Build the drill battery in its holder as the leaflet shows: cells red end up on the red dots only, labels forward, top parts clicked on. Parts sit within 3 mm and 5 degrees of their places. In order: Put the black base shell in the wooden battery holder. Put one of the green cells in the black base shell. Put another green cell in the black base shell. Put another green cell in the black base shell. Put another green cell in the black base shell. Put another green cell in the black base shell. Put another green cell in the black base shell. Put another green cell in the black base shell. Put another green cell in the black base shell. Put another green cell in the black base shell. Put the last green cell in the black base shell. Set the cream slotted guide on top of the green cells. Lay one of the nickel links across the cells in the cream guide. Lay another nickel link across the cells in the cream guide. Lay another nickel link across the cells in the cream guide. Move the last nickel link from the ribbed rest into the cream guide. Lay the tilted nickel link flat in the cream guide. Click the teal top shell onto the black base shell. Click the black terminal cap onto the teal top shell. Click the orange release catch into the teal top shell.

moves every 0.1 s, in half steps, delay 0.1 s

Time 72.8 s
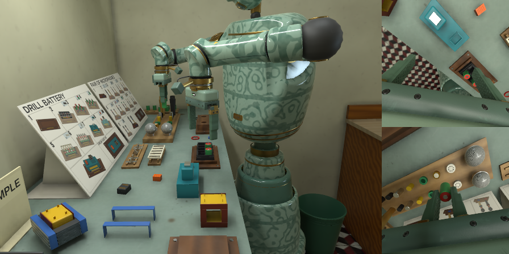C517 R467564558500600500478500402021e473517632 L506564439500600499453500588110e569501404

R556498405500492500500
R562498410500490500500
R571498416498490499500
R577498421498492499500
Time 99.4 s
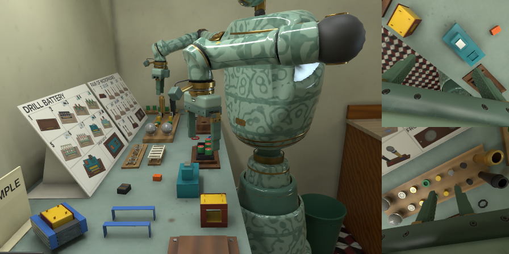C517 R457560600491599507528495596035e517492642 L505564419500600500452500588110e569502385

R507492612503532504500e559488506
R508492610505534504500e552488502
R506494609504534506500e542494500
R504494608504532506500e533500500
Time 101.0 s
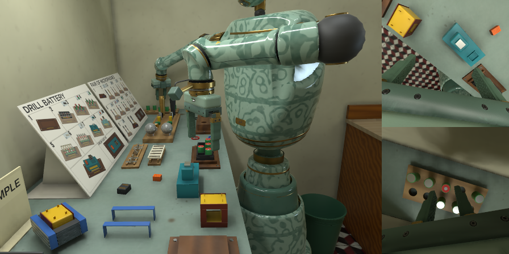C517 R448582670489597521589500546035e518499643 L505564419500600500452500588110e569501385

hold
hold
hold
R504518497e500510500
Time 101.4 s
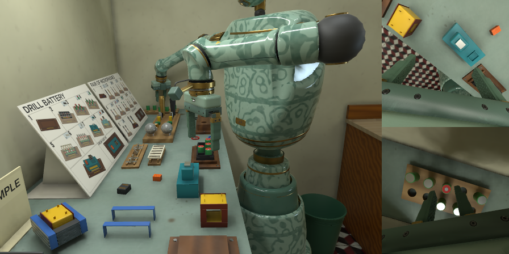C517 R448584670489597521589500546035e518499643 L505564419500600500452500588110e569501385

R505538494
R502540496
R499532502
R497522505
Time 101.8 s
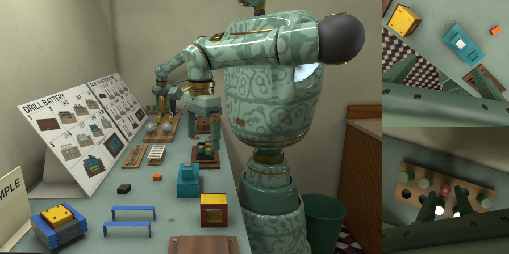C517 R448591669489597521589500546035e516501642 L505564419500600500452500588110e569502385

R498512504
hold
hold
R501500498500500500465
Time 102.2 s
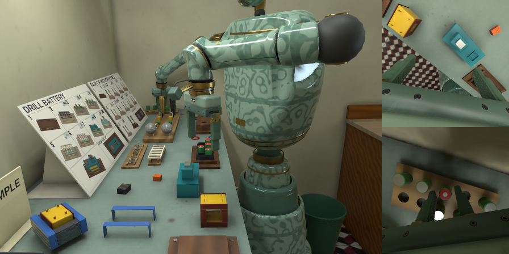C517 R448593670489597521589500546035e514502642 L505564419500600500452500588110e569502385

hold
hold
hold
R502496501
R502478501
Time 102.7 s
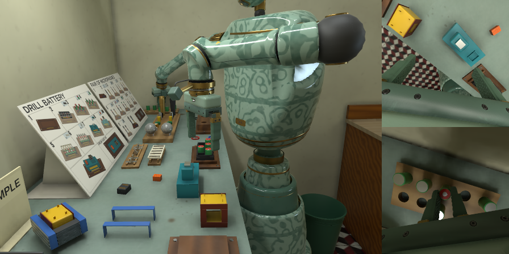C517 R448594670489597522589500546021e514502642 L505564419500600500452500588110e569502385

R500456500
R500432491
R501414485e537484506
R501400489
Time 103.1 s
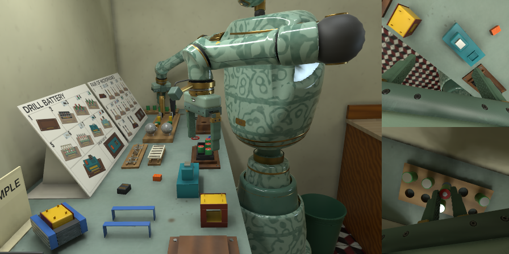C517 R448584669489597521589500546021e518500643 L505564419500600499452500588110e569502385

R500392500
R503390504
R507394499501498498500e518476500
R527416484500490496500e533480500
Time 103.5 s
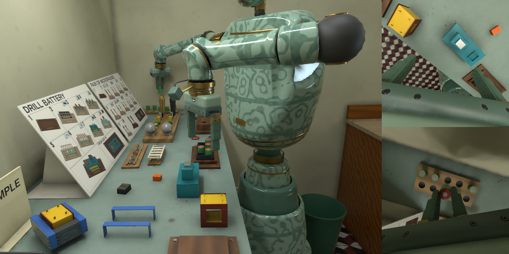C517 R448561668488597521589500546021e524494643 L505564419500600499452500588110e569502385

R547442467498480495500e551480500
R557470445496470494500e563482499
R558490424497466492500e559486497
R538500405496464489500e535490497
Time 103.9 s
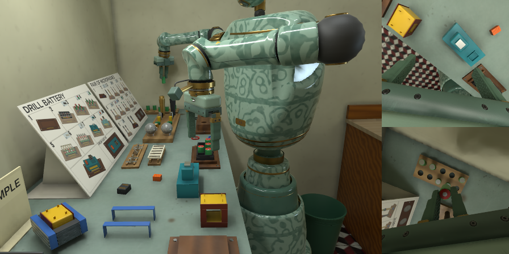C517 R457548661488597520581498559021e535490643 L505564419500600499452500588110e569502385

R515502394495464491500e505492498
R499502389495464491500e485494499
R494502387495464491500e471496502
R491502387494464493500e460498501
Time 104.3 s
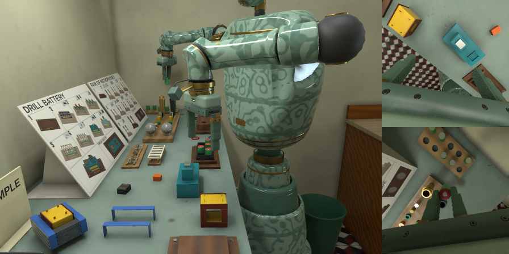C517 R462548639490598515562494578021e538488643 L505564419500600499452500588110e569502385

R491500387494464493500e453500500
R491500387496464494500e445504499
R490502385495464496500e435510496
R490502385494464495500e427516494
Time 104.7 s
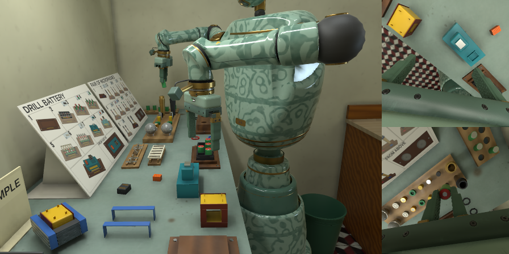C517 R459548611491599510535494593021e524489642 L505564419500600499452500588110e569502385

R491500387494464495500e421520489
R491500387495464497500e414526481
R491500387495464497500e406536473
R491500387495464497500
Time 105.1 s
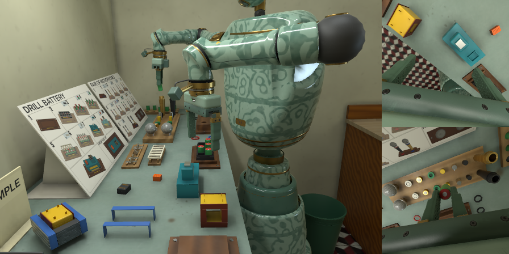C517 R457548590492600505511496599021e511492640 L505564419500600499452500588110e569502385

R493500388495464497500
R498500388495464497500
R504500389496464500500
R512500391496464500500
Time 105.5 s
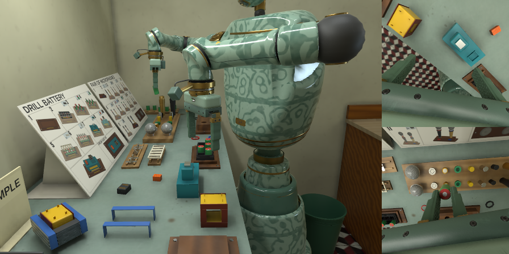C517 R456548565494600500484499599021e489503630 L505564419500600499452500588110e569501385

R523498391494464499500
R531498393494464499500
R538498396496464500500
R545498400495464502500
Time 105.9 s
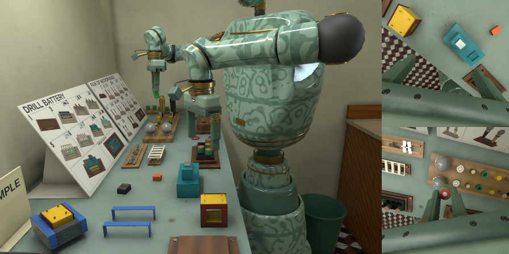C517 R460548540495600495457502590021e471513612 L505564419500600499452500588110e569501385

R553498401493464501500
R560500407493464501500
R566500412493464501500
R574498418493464501500e478516401
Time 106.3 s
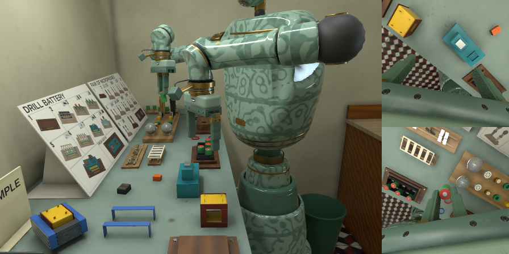C517 R471548519496599490434504575021e461516591 L505564419500600499452500588110e569501385

R582498426494466504500e484516397
R588498431494466504500e491512398
R588500435492464503500e500510398
R582512444493464501500e510524409
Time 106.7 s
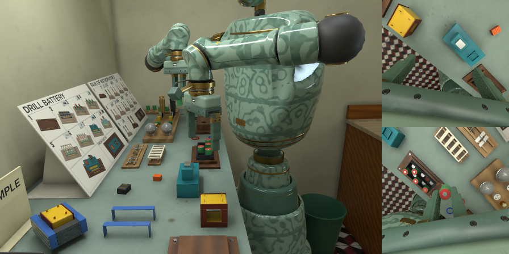C517 R489548501496599485416505554021e457518568 L505564419500600499452500588110e569501385

R571528452494464504500e518542424
R551552467494464504500e528572456
R532574480493464506500e536600488
R515588492493466506500e549618519
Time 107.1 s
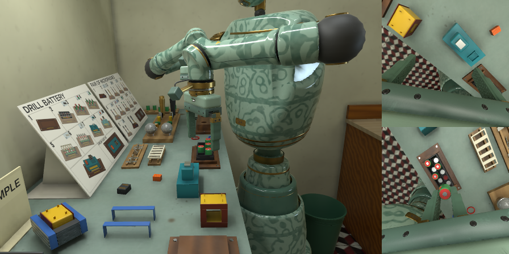C517 R504554491498598481404504528021e460527552 L505564419500600500452500588110e569501385

R504592497493470506500e561620540
R499578502496478505500e555596542
R500556504498486504500e545564532
R498534504
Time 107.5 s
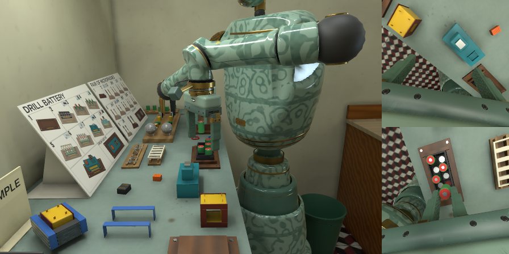C517 R506573489500597476400501505021e472551557 L505564419500600500452500588110e569502385

R498520504
R499510502
hold
hold
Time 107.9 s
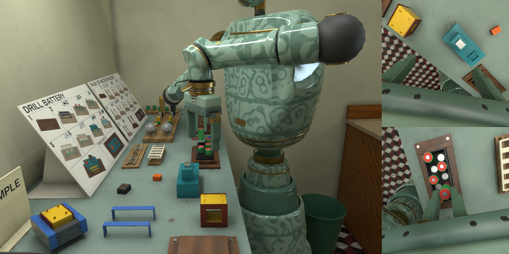C517 R506578489500597476400500503021e476556560 L505564419500600500452500588110e569502385

hold
hold
R502514501499500502500
R504528502500498504500
R503528504
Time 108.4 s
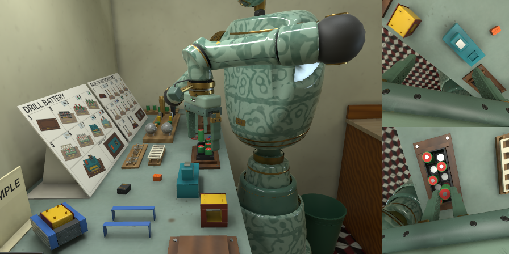C517 R506580489499597476400500503021e477557561 L505564419500600500452500588110e569501385

R501522503
R500520500
R500520500e522522510
R502522501
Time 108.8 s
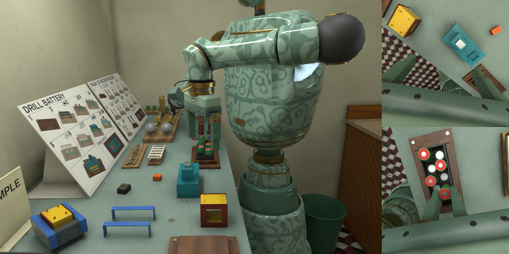C517 R506586489498597476400499502021e481561563 L505564419500600500452500588110e569501385

R502522501
R500516500
R500510500
hold
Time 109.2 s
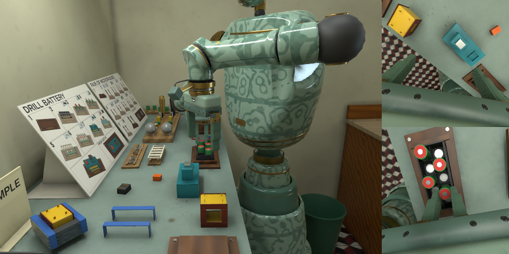C517 R506590489498597476400499502021e485565565 L505564419500600500452500588110e569502385

hold
hold
R501500503500500500510
R502500501500500500509
R500500500
